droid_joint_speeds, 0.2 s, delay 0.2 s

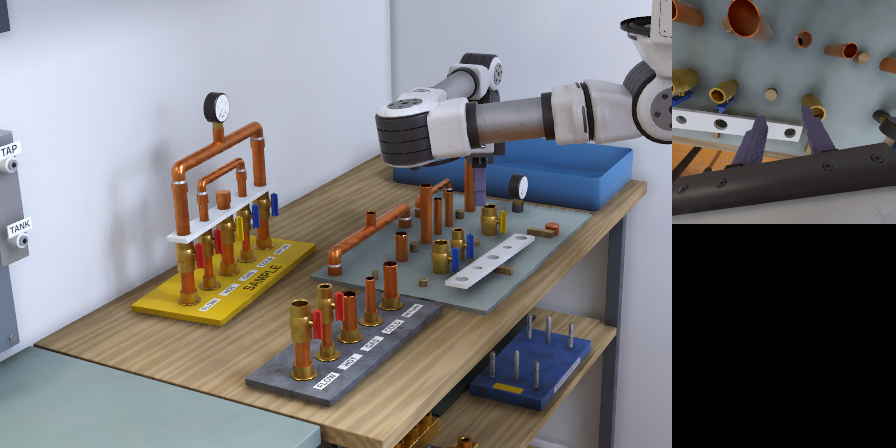R joints -27 82 91 115 97 93 67, 618 -226 100, -1 0 -100, 42 -91 -1, 43. Torso joints 683. Base. Camera -157 1541 756, 49 -80 -34, -86 -51 -4

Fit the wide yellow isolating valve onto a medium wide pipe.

[0.10, -0.04, 0.06, -0.09, 0.06, -0.06, -0.01, 0.61, 0.000, 0.000, 0.000, 0.00]
